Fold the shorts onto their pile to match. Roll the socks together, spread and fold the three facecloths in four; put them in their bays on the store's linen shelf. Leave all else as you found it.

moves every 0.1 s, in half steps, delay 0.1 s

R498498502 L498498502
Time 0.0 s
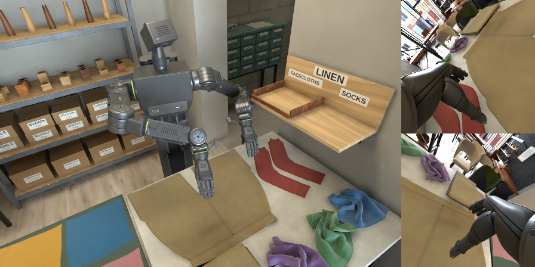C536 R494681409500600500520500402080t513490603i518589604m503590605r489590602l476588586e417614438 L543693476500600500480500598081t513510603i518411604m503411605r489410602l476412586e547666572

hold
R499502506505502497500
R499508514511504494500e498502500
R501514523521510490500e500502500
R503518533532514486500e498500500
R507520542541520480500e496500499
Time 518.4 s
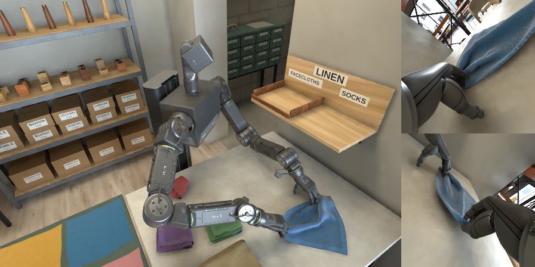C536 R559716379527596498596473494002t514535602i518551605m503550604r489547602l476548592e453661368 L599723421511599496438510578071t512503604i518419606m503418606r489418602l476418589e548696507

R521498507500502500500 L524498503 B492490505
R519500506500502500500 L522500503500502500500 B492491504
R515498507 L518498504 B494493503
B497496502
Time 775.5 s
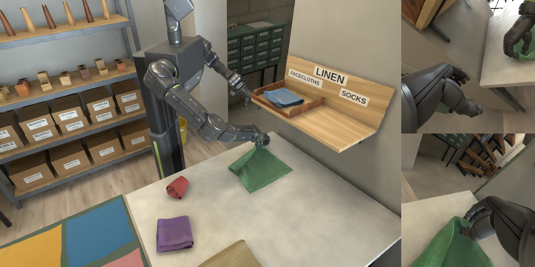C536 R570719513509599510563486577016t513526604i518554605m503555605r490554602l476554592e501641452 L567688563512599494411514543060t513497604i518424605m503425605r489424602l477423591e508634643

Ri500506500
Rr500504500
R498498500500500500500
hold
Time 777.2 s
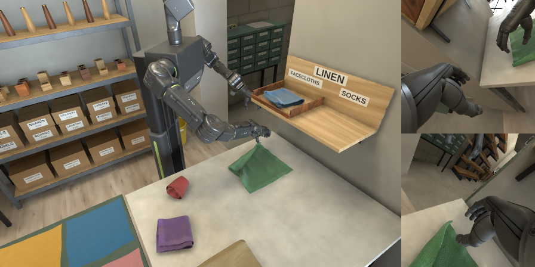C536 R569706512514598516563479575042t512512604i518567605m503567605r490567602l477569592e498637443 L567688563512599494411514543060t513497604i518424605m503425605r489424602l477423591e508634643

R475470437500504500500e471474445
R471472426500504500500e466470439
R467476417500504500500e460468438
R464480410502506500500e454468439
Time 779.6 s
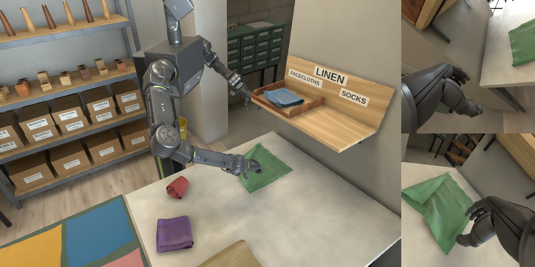C536 R543704440512599510574485565042t512512604i518567605m503567605r490567602l477569592e458627415 L567688563512599494411514543060t513497604i518424605m503425605r489424602l477423591e508634643

R486508472
hold
hold
hold
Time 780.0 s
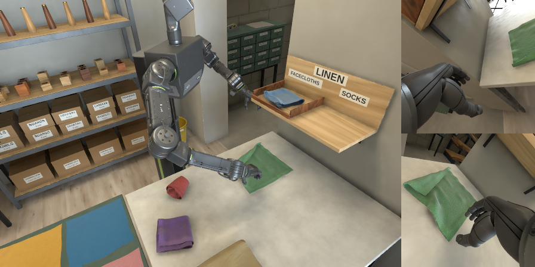C536 R541705437511599509575485564042t512512604i518567605m503567605r490567602l477569592e457628415 L567688563512599494411514543060t513497604i518424605m503425605r489424602l477423591e508634643

hold
B496498500
B485493500
B471485501
B459479501
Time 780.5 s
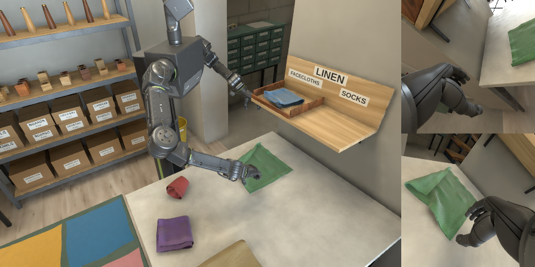C536 R538706437510599509575486564042t512512604i518567605m503567605r490567602l477569592e450627415 L564688563512599494411513543060t513497604i518424605m503425605r489424602l477423591e501634643

B454476501
B456478500
B467484500
B483492500
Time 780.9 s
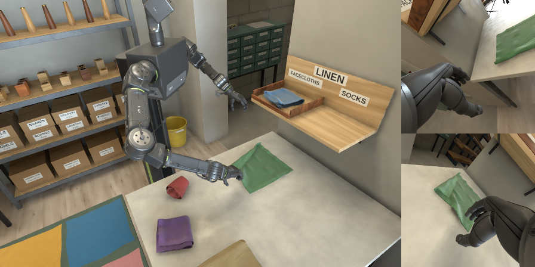C536 R518705436512599509575485564042t512512604i518567605m503567605r490567602l477569592e434627414 L543687563513599494411514543060t513497604i518424605m503425605r489424602l477423591e485634643

hold
hold
hold
hold
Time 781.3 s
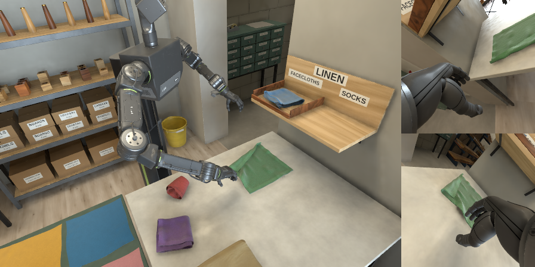C536 R515705437511599509575486564042t512512604i518567605m503567605r490567602l477569592e430628414 L540688563512599494411514543060t513497604i518424605m503425605r489424602l477423591e481634643

hold
hold
hold
hold
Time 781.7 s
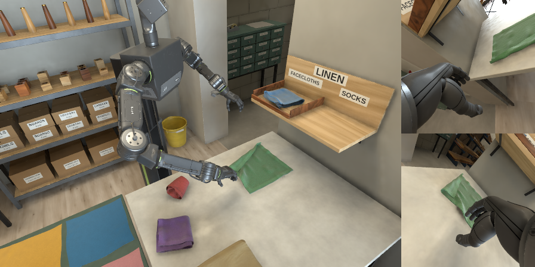C536 R514705436511599509575485564042t512512604i518567605m503567605r490567602l477569592e430627414 L539687563512599494411514543060t513497604i518424605m503425605r489424602l477423591e481634643

R504500501 L499502487500504500500t500498500i500501500r500501500l500501500
R506498501 L494504472500506500500t500497500i500503500m500503500r500503500l500502501
R510498500 L490506451502510502500t500495500i500502500m500501500l500502501
R515498499 L489510438502514502500t500491500i500504500m500503500r500504500l500504501
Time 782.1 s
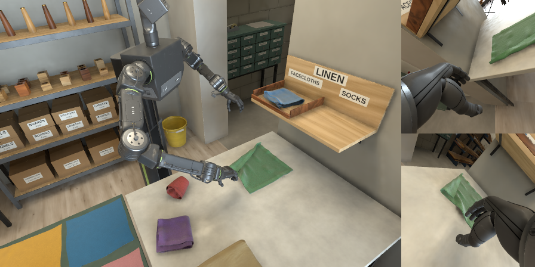C536 R515705437511599509575486564042t512512604i518567605m503567605r490567602l477569592e431628414 L540688560512599494412513545056t513495604i518426605m503426605r489426602l477424591e482637641

R519498498 L491512428502516502500t500498500m500504500
R520498500 L490512426502518502500t500496500i500503500m500502500r500504500l500504500
R520498500 L490512424501518504500t499500500i500502500m500502500r500502500l500500499
R520498500 L490512424501518504500t500498500r500504500l500504500
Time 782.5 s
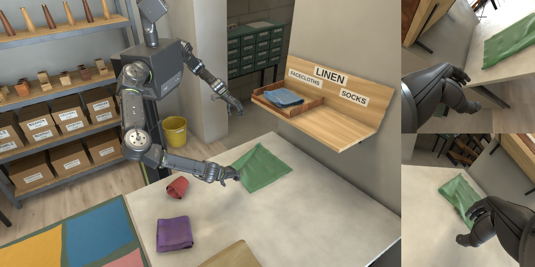C536 R518705436511599510575486564042t512512604i518567605m503567605r490567602l477569592e433628415 L538690551510599494415512551048t513490604i518429605m503429605r489429602l477428592e484644635

R520498500 L490512424501516504500t500494500i500504500m500502500
R522500501 L490512424502516502500t500496500i500505500m500505500r500504500l500504500
R522500501 L490514426502518502500i500505500m500505500r500503500l500503500
R522500503 L490514424502518502500t500498500i500505500m500505500r500504500l500503500
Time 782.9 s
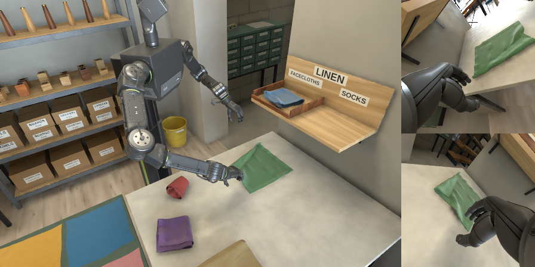C536 R522705436511599509575486564042t512512604i518567605m503567605r490567602l477569592e437630416 L537692537507600495420509560039t513485604i517434605m503432605r489434602l477433592e489653623

R522500503 L490514426502518502500t500501500i500501500m500502500l500503500
R522498503 L490514426502516502500t500496500i500502500
R522500503 L490514426501516504500t500499500m500502500r500501500l500501500
R524500503 L490514426503518505500t500497500i500502500m500501500
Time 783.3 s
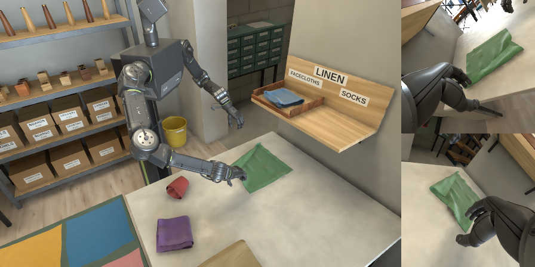C536 R526705436511599510575486564042t512512604i518567605m503567605r490567602l477569592e440631418 L535695525506600496427507567035t513484604i517437605m503436605r489437602l477436592e492658613

R524502503500498502500 L490514424503518505500t500493499i500505500m500503500
R525502506 L488516424503518503500t500501500i500501500m500502500
R526504504 L488516424503518503500t500502500i500499500m500501500
R527506506498498500500 L488516426505518503500
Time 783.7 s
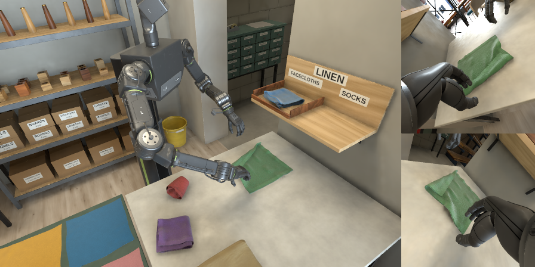C536 R530706437510599510575486565042t512512604i518567605m503567605r490567602l477569592e444632420 L534698512503600497433504574029t513481604i517440605m504438605r490438602l477436592e496662602

R527506506 L488516426505518505500
R527508506 L490518426505518505500
R526508504500498500500 L492518426505518505500
R526510504 L495520427503518503500
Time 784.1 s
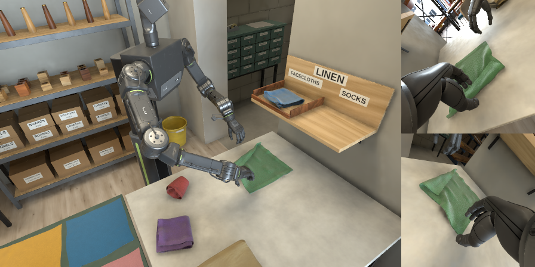C536 R534707437510599509574486566042t512512604i518567605m503567605r490567602l477569592e449634423 L532701500500600501441499581032t513483604i517438605m504438605r490438602l477436592e499663590

R525510506500498500500 L497522430503518503500
R523512507 L501524431503518503500
R521516507 L500528433503518503500
R521520507 L504532433502518502500
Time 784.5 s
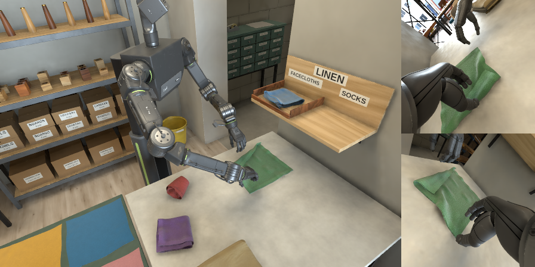C536 R538709438510599510574486566042t512512604i518567605m503567605r490567602l477569592e453635426 L532704490498600503449496586032t513483604i517438605m504438605r490438602l477436592e501663582

R521524507 L504536435500518500500
R519526508 L505538438500516500500
R514522509 L505534450500514500500
R510518508 L504526462500510500500
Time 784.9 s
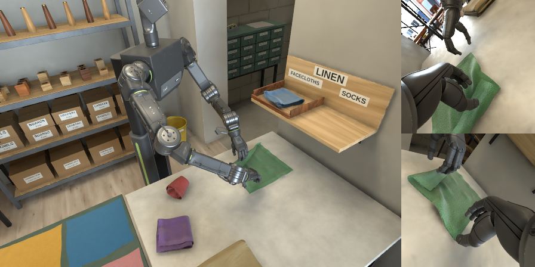C536 R542713439510599510573486566042t512512604i518567605m503567605r490567602l477569592e459638432 L533711478498600505458495591032t513483604i517438605m504438605r490438602l477436592e504661568

R505510505 L503516478
hold
hold
hold
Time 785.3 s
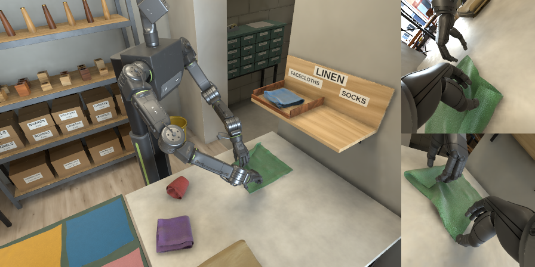C536 R543715439510599509573486566042t512512604i518567605m503567605r490567602l477569592e461639434 L533714474498600505461494592032t513483604i517438605m504438605r490438602l477436592e504660565

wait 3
R499496504 L499500504
hold
hold
L499498504
hold
hold
R497502503
R497508503498502498500
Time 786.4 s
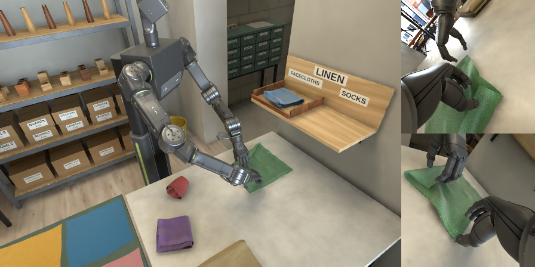C536 R543715439510599509573486566042t512512604i518567605m503567605r490567602l477569592e461639434 L534714474498600505461495592032t513483604i517438605m504438605r490438602l477436592e504660565

R499514504497504497500
R499518504
R499520504494506499500
R499520504494506499500
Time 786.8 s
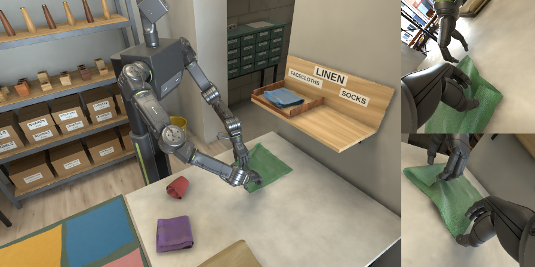C536 R543718439511599508574486565042t512512604i518567605m503567605r490567602l477569592e461640436 L534714474498600505461495592032t513483604i517438605m504438605r490438602l477436592e504660565

R499522506495506497500
R499520504495506497500
R497518503497506497500
R498512502
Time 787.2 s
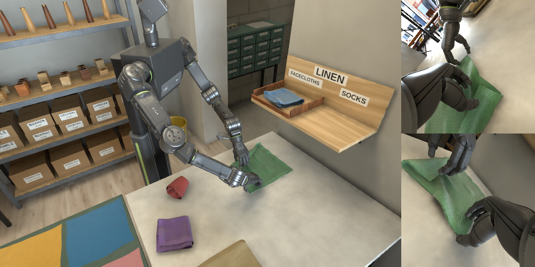C536 R544721440512599505576487564042t512512604i518567605m503567605r490567602l477569592e461642437 L534714474498600505461495592032t513483604i517438605m504438605r490438602l477436592e504660565

R497508503498502500500
R499502504
hold
hold
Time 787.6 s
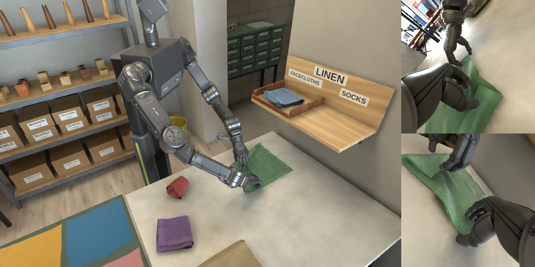C536 R544723439513599504577488562042t512512604i518567605m503567605r490567602l477569592e461642438 L533714474498600505461495592032t513483604i517438605m504438605r490438602l477436592e504660565

Rt500503500i500498500m501498500r500498500l500499500
R499500504500500498500t501505500m501499500l500498500
R499502504t501510500i500496500m500498500r500496500l500496500
R499502504503500497500t501515498i500493499m500497499
R501500506503500497500t501511499i500495500m500497500r500496500l500495500
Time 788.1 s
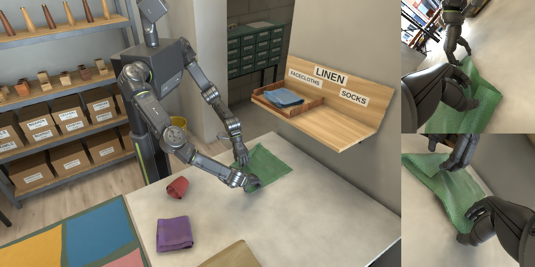C536 R544723439513599504577487562032t513519604i518562605m503565605r490563602l477565592e462643438 L533714474498600505461495592032t513483604i517438605m504438605r490438602l477436592e504660565

R501500506503502495500t501511498i500494499m500495500r500495500l500495500
R501498504503502495500t501509498i500494499m500495500r500494500l500495500
Rt500508498i500494499m500495499r500495500l500495500
R499500504503500497500t500506498i500495499m500496499r500496500l500496500
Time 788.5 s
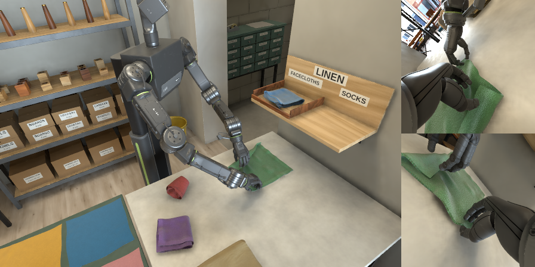C536 R544723440516599505577484561015t514530602i518556604m503560605r490558602l476560592e461643439 L534714474498600505461495592032t513483604i517438605m504438605r490438602l477436592e504660565

R501502504503500497500t500504499i500496499m500496499r500497500l500496500
R501504504503500497500t500503500m500497500r500497500
R501504504503500497500i500497500l501497500
R501504504503500497500t500502500m500498500r500498500
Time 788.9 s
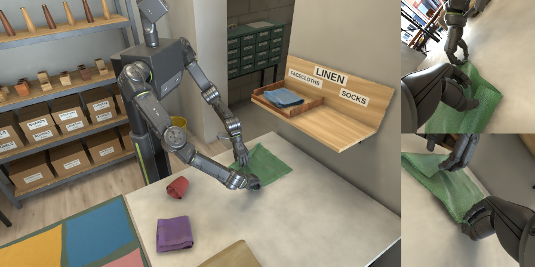C536 R545724440518598507577482561005t514535601i518551603m504555604r490553602l477555592e462644441 L534714474498600505461495592032t513483604i517438605m504438605r490438602l477436592e504660565

R499504504503500497500t500503499i500498500m500498500r500497500l500497500
R499504504503500497500t500504499i499497500m500498500r500497500
R499502504503500497500m500498500
R499502504l500499500
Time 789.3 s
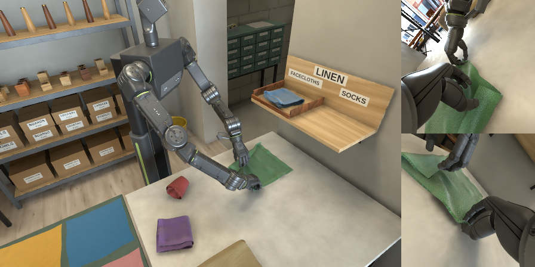C536 R545724441520598509576479561003t514535601i517549604m504552604r490550602l477552592e464645443 L533714474498600505461495592032t513483604i517438605m504438605r490438602l477436592e504660565

R499502504t500504499i500497500m500498501r500499500l500498500
Rt500505498m500498500r500498500
R499502504i500496499m500498500
Rt500506498m500498500r500498500l500498500
hold
R497500503i500496499
